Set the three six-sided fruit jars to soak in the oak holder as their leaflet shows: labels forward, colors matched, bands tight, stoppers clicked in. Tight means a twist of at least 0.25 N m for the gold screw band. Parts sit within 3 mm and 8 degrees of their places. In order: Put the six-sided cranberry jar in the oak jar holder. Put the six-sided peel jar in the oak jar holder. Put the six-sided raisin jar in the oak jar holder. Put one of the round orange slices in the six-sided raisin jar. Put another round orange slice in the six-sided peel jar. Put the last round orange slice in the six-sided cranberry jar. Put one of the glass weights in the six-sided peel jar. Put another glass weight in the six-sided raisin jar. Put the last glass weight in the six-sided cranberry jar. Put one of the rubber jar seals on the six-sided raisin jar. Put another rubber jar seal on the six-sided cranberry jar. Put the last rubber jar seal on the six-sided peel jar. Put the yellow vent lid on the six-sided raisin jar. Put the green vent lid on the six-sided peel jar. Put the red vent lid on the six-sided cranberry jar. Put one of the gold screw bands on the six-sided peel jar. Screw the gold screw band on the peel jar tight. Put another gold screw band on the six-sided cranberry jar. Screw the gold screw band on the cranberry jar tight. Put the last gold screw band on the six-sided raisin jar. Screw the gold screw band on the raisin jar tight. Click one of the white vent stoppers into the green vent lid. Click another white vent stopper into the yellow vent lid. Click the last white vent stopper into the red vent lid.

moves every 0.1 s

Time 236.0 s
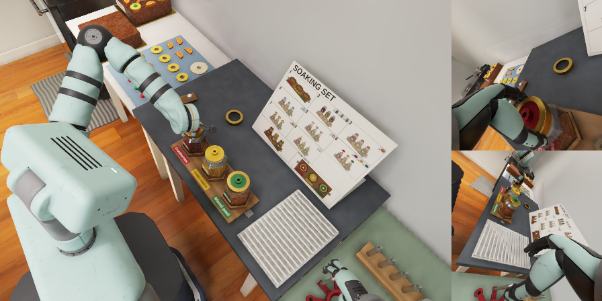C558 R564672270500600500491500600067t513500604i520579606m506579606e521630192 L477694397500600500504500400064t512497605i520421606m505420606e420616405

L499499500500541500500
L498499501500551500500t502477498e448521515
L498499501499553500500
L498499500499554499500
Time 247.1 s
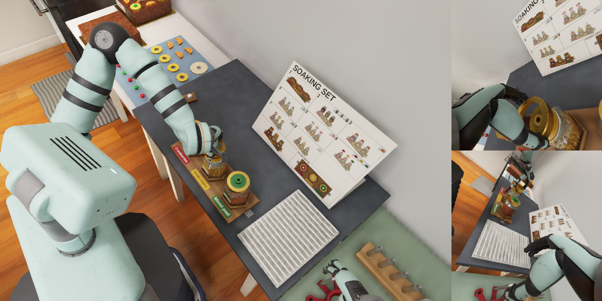C558 R564672270500600500491500600067t513500604i520579606m506579606e521629192 L495685372500600500471501404063t513499605i520424606m505424605e437603388

hold
hold
hold
L500501501
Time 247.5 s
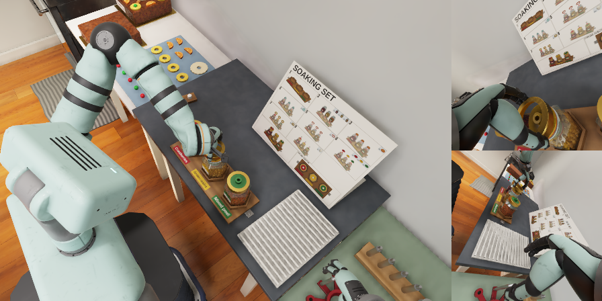C558 R564672270500600500491500600067t513500604i520579606m506579606e521629192 L495686372500600500472500404063t513499605i520424606m505424605e437603388

L501505502
L500508501
L499509500
L498509500
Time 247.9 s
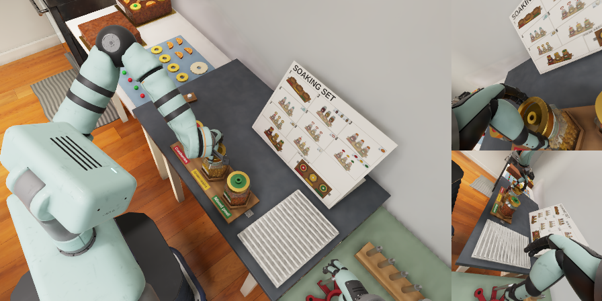C558 R564672270500600500491500600067t513500604i520579606m506579606e521629192 L496690372500600500472500404063t513499605i520424606m505424605e439605388

L498508500
L498506500
L498504500
L499501500
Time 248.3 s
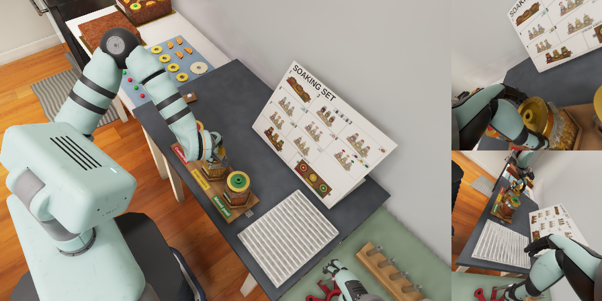C558 R564672270500600500491500600067t513500604i520579606m506579606e521629192 L496693372500600500472500404063t513499605i520424606m505424605e441607388

hold
hold
hold
L499500500500523500500
L499500500500546500500
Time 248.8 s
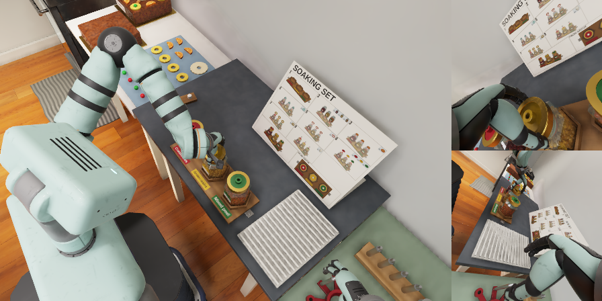C558 R565673270500600500491500600067t513500604i520579606m506579606e521629193 L496693372500600500450500413063t512499605i520424606m505424605e438608392

L498500501499553500500
L498500501499554500500
L499500500500554500500
L499501500500554500500
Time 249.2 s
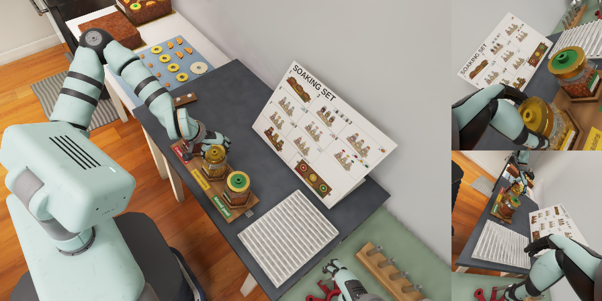C558 R564672270500600500491500600067t513500604i520579606m506579606e521629192 L496693372499600501403499477063t513499605i520424606m505424605e419620407

L499501500499550500500
L499500500499545500500
L499500501499545500500e494521508
L499501501499547500500e501535511
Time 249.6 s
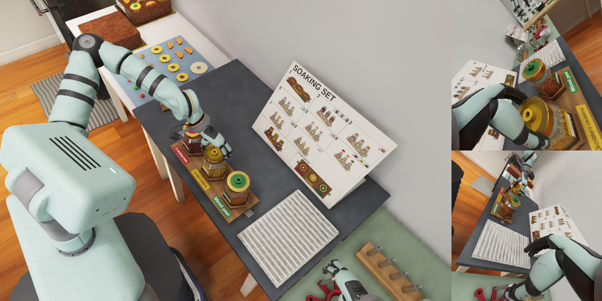C558 R564672270500600500491500600067t513500604i520579606m506579606e521629192 L496693372500600501411499546063t514499605i520424606m505424605e411626411

L499500500499549500500
L499500500499552500500
L499500500499554500500
L499500499500554500500
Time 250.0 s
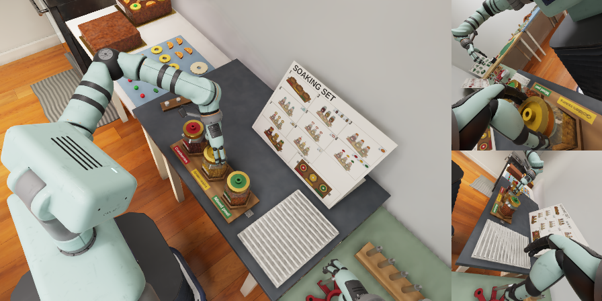C558 R564672270500600500491500600067t513500604i520579606m506579606e521630192 L496693372500600500469500595063t514499605i520424606m505424605e419639413

L499500499500546500500t499486500i499509500m500507499
L499500499500525500500t500497500i500501500m500501500
Lt500501500i500499500m500499500
Lt499501500i500498500m500498500
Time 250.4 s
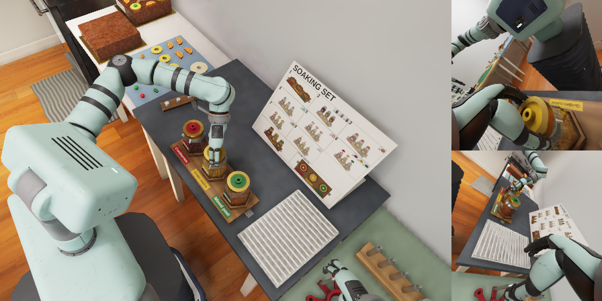C558 R564672270500600500491500600067t513500604i520579606m506579606e521630192 L496693372501600500501500600066t515502604i520423605m505423605e428643411

Lt499501500i500498500m500497500
Lt500501500i500497500m500497500
Lt499504500i500495500m500494500
Li500495500
Lt499502500
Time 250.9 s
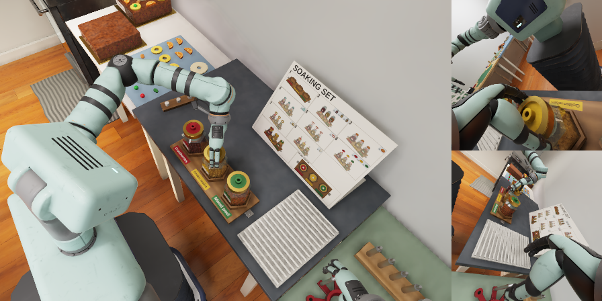C558 R564672270500600500491500600067t513500604i520579606m506579606e521630192 L496694372500600500501500600076t514506604i520417605m505417605e428643410

hold
L499499501500492500500t499499500e496496501
L499499501500471500500
L498498501500454500500
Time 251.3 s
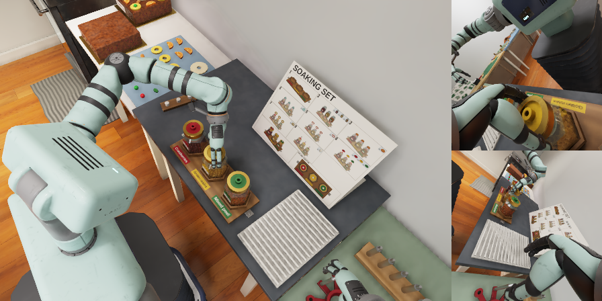C558 R565673270500600500491500600067t513500604i520579606m506579606e521630192 L496694372500600500481500598076t513505604i520416605m505416605e424641412

L497498501500447500500
L498498501500447499500e473474500
L499498500500450499500
L499498499500453499500
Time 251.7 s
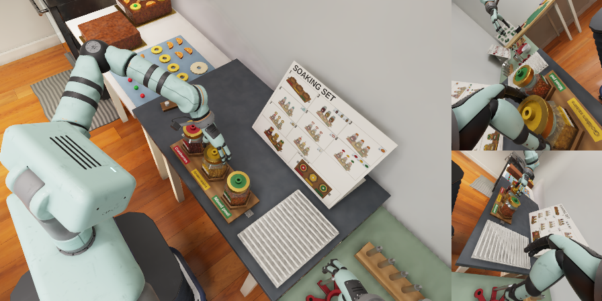C558 R564672270500600500491500600067t513500604i520579606m506579606e521629192 L496694373499600501417499556076t513505604i520416605m505416605e412631412

L499499499500454499500
L499498499500454499500
L499498500500453499500e518488492
L499498500500449499500
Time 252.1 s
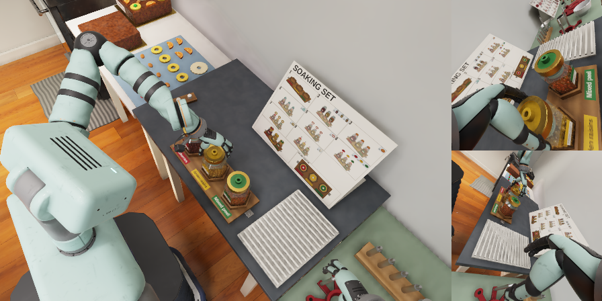C558 R564672270500600500491500600067t513500604i520579606m506579606e521630192 L496694372499600500401499490076t513505604i520416605m505416605e415623409

L500498500501446499500
L500497500501446499500e546475474
L499498499501446500500e549468463
L499498499502446500500
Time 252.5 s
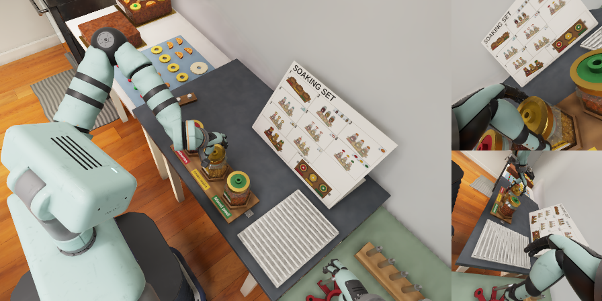C558 R564672270500600500491500600067t513500604i520579606m506579606e521630192 L496694372500600498439498421076t513505604i520416605m505416605e433613398

L499497500502460500500
L498497500502482500500
L498498501
Lt500499500
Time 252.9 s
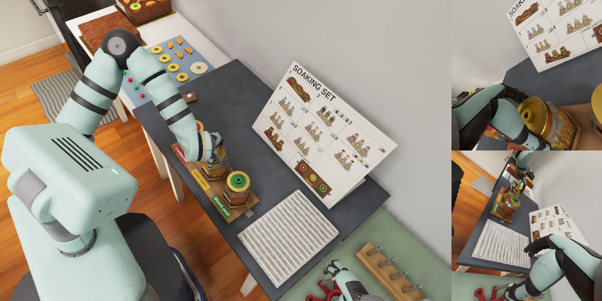C558 R565672270500600500491500600067t513500604i520579606m506579606e521630192 L496693372501600500471500404076t513505604i520416605m505416605e441608389

L498499501t500495500i500505500m500505500
Lt500495500
Lt500495500m500505500
Lt500501500i500504500m500505500
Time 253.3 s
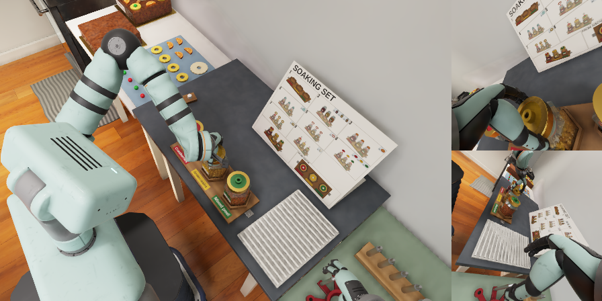C558 R564672270500600500491500600067t513500604i520579606m506579606e521630192 L496693372500600500471500404068t513501604i520421606m505421605e441608389

Li500504500m500505500
Li500504500m501500500
Lt500493501i500501500m500502500
Lt501483501i499505501m500506500
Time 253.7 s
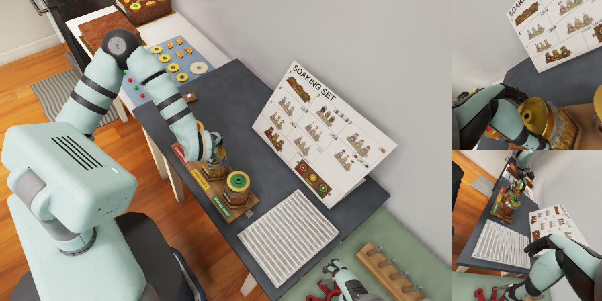C558 R564672270500600500491500600067t513500604i520579606m506579606e521630192 L496694373500600500471500404067t513503604i520424605m505423605e441608389

Lt501474500i499510501m500511499
Lt501475499i499512500m500512498
L499499501500514500500
L499499501499536500500i499512500
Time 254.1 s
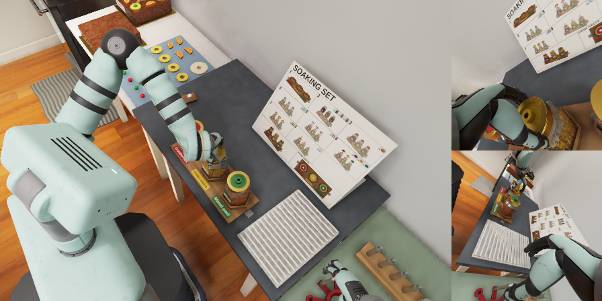C558 R565672270500600500491500600067t513500604i520579606m506579606e521630192 L496694372500600500463500407063t513499605i520424606m505424605e440609391

L499499501499549500500
L499499501500553500500e455528536
L499499500500554500500
L499500500499554500500e459519520
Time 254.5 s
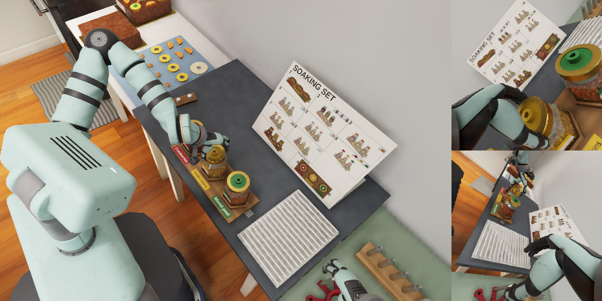C558 R564672270500600500491500600067t513500604i520579606m506579606e521630192 L496694372499600500409499460063t513499605i520424606m505424605e421620406

L499500500499551500500
L499500500499547499500
L499499500499545499500t499477499m500511499e491517507
L500499500500545500500e497531511
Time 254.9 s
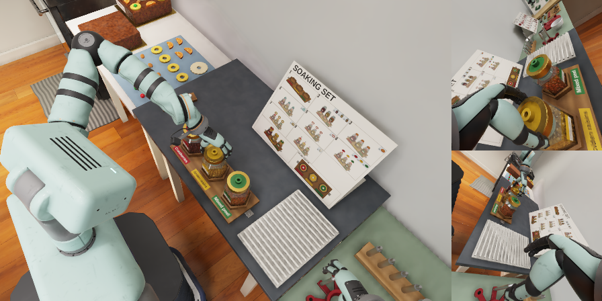C558 R564672270500600500491500600067t513500604i520579606m506579606e521630192 L496694372500600501405499531063t513499605i520424606m505424605e412625410

L500499500499546500500
L499499500498549500500
L500499499499553500500
L500499499499554500500
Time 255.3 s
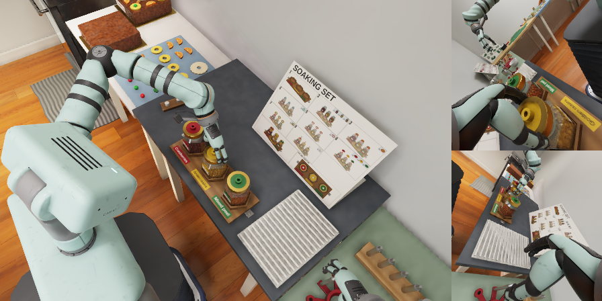C558 R564672270500600500491500600067t513500604i520579606m506579606e521630192 L496694372500600501451499587063t513499605i520424606m505424605e417639413

L500499499499552500500
L500499499500536500500
L500499499500515500500e515500495
Lt498477499
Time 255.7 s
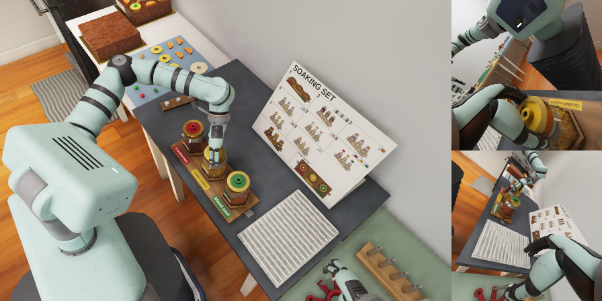C558 R564672270500600500491500600067t513500604i520579606m506579606e521630192 L496694372501600500501500600063t514499605i521424606m505424605e428643411

hold
Lt498480499i499510500m501510499
Lt499492500i500504500m500504500
Lt500501500i500499500m500499500
Lt500501500
Lt500501500i500498500m500498500
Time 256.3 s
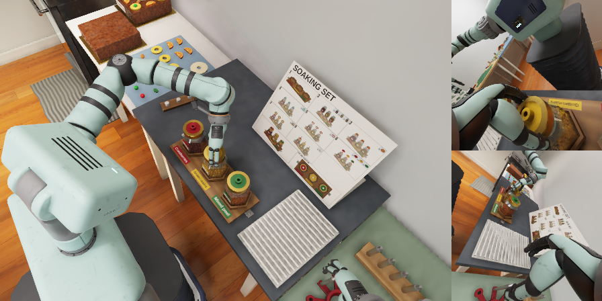C558 R564672270500600500491500600067t513500604i520579606m506579606e521630192 L496694372500600500501500600067t514502604i521422606m505422605e428643410

Lt500501500i500498500m500498500
Lt499504500i500495500m500495500
Lt499505500i499495500m500494500
Lt499503500m500496500
hold
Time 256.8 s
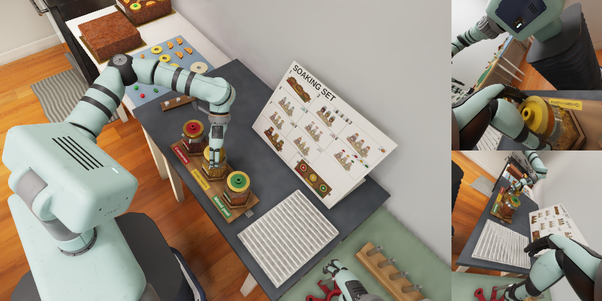C558 R564672270500600500491500600067t513500604i520579606m506579606e521630192 L496694372500600500501500600078t513507604i520416605m505416605e429642410

L498498500500499500500t500499500
L499499500500482500500
L499499500500460500500
L498499500500449500500
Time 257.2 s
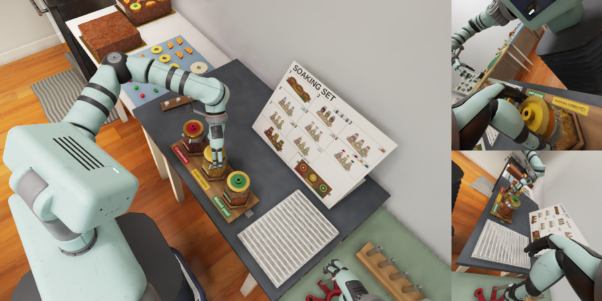C558 R565673270500600500491500600067t513500604i520579606m506579606e521630192 L496694372500600500472500596077t513505604i520416605m505416605e422641412

L498498501500446500500e467478503
L498498501500448499500
L499498500500451499500e488468493
L499499499500454499500
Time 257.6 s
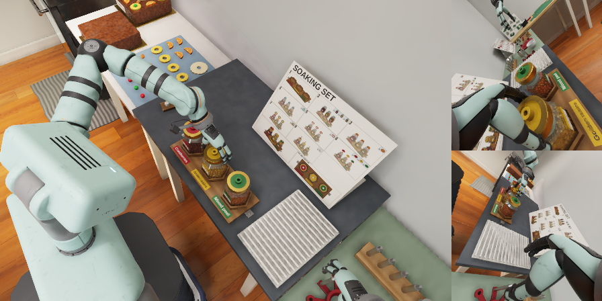C558 R564672270500600500491500600067t513500604i520579606m506579606e521630192 L496694373499600501413499548077t513506604i520416605m505416605e412630412

L499498499500455499500
L499498500500454499500
L499498500500451499500
L499498500501447499500
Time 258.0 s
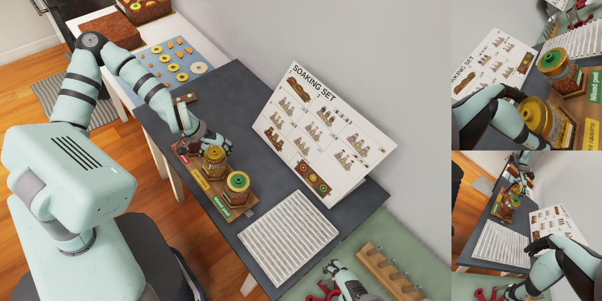C558 R564672270500600500491500600067t513500604i520579606m506579606e521630192 L496694372499600499402499480077t513506604i520416605m505416605e416623409

L500497500501446499500e544478478
L500497500501446499500
L499498500502446500500e550469459
L498498500502451501500
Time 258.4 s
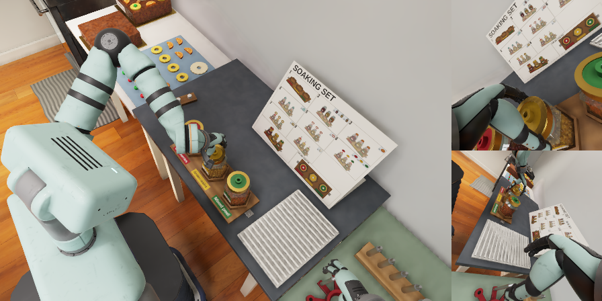C558 R564672270500600500491500600067t513500604i520579606m506579606e521630192 L496694372500600498448499415077t513506604i520416605m505416605e435612396

L498497500502471500500
hold
hold
Lt500496500i500503500m500504500
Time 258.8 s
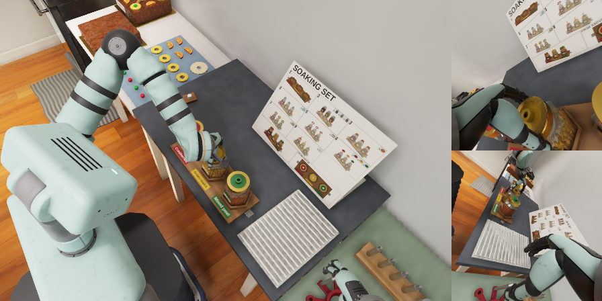C558 R564672270500600500491500600067t513500604i520579606m506579606e521630192 L496694372500600500471500404077t513506604i520416605m505416605e441608390

L499499500500499500500t500495500i500505500m500505500
Lt500495500m500505500
Lt500495500i500504500m500505500
Lt500495500i500504500m500505500
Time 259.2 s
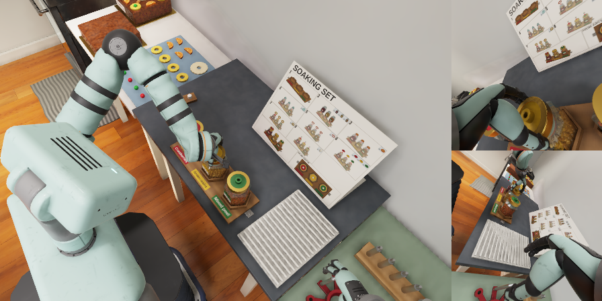C558 R565672270500600500491500600067t513500604i520579606m506579606e521630192 L496694372500600500472500404067t513500604i520421606m505421605e442608389

Lt499500500i500504500m500501500
Lt500493501i500502500m500503500
Lt500483501i499505501m500507500
Lt501474499i499510501m500511499
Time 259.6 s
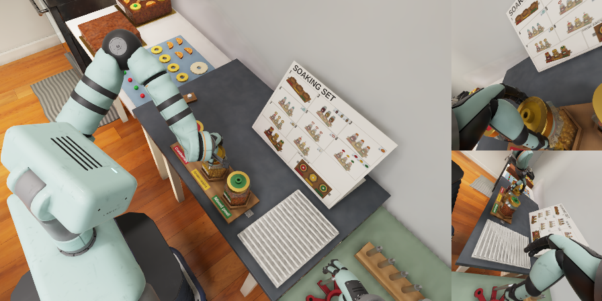C558 R564672270500600500491500600067t513500604i520579606m506579606e521630192 L496694372500600500472500404064t513499605i520422606m505422605e442608389

Lt501474498m500512499
L499499501500506500500t501476498i499511500
L499499501500525500500
L499499501500544500500
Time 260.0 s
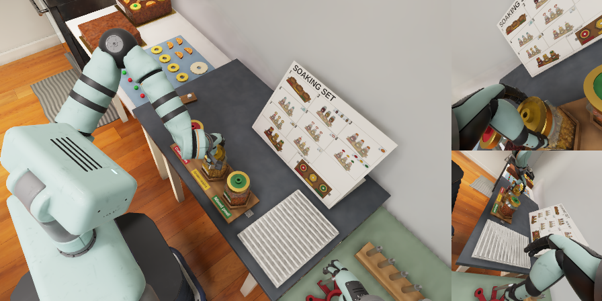C558 R565672270500600500491500600067t513500604i520579606m506579606e521630192 L496694372500600500448500415063t513498605i520423606m505423605e438610393

L499499501499552500500
L499499501499554500500e453528533
L499499500500554499500
L499500500500553500500
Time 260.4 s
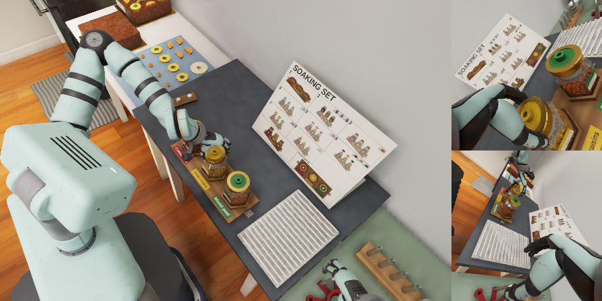C558 R564672270500600500491500600067t513500604i520579606m506579606e521630192 L496694372499600501402499479063t514498605i520423606m505423605e419621407

L499500500499550500500
L499499500499545500500
L500499501499544500500e496520507
L501499500499545500500e502534511
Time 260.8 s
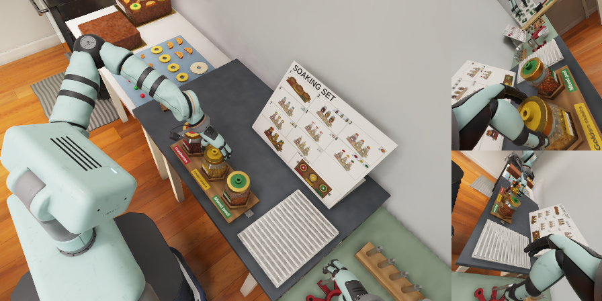C558 R564672270500600500491500600067t513500604i520579606m506579606e521630192 L496694372499600501412499547063t515498605i520423605m505423605e412627411

L500499500499548500500t498476498
L500500500499551500500
L500499499498552500500
L500499498499549500500
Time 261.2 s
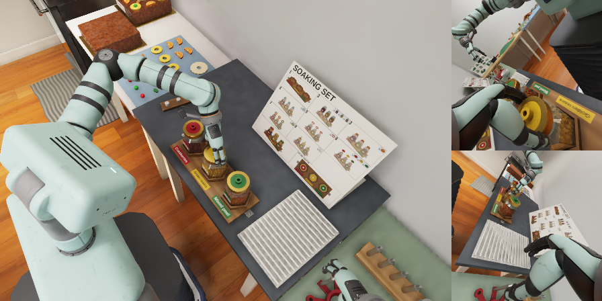C558 R564672270500600500491500600067t513500604i520579606m506579606e521630192 L496694372500600500468500595063t515498605i520423605m505423605e419640413

L500499498500542500500e534509492
L499499498500530501500t495476498
L499499498500519501500t490476498
L499499499500509500500t486477498i501511501
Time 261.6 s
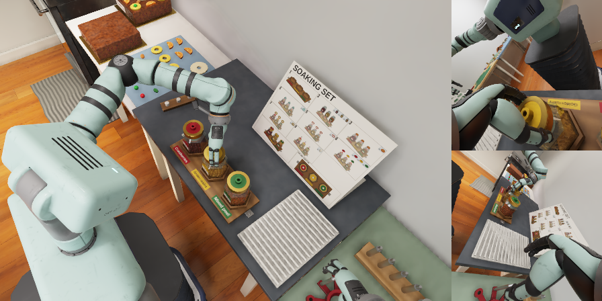C558 R564672270500600500491500600067t513500604i520579606m506579606e521630192 L496694372500600500504500600061t522498605i519423605m503424605e429643410

hold
Lt483476498m503511499
L500499499t482476497
Lt494487500i501507500m501506499
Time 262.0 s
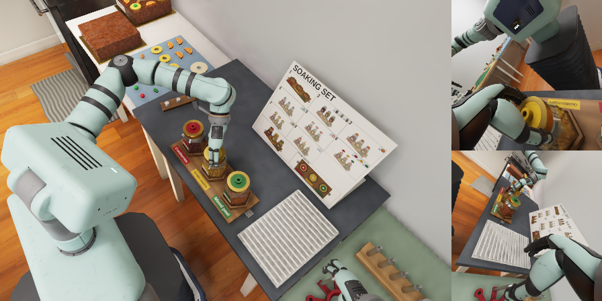C558 R564672270500600500491500600067t513500604i520579606m506579606e521630192 L496694372500600500504500600062t521498605i519423606m504424605e429643410

Lt498498500i500501500m500501500
Lt500501500i500499500m500499500
Lt499501500i500498500m500498500
Lt499501500i500498500m500498500
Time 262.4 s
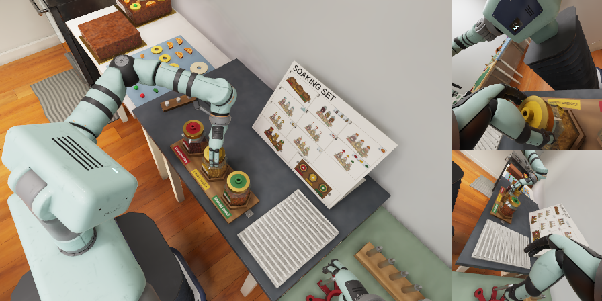C558 R564672270500600500491500600067t513500604i520579606m506579606e521630192 L496695372500600500506500600066t523500604i519421606m503422605e430643410

Lt499502500i500497500m500497500
Lt496506500i500495500m500494500
Lt492507500m501495500
Lt492504500m502496500
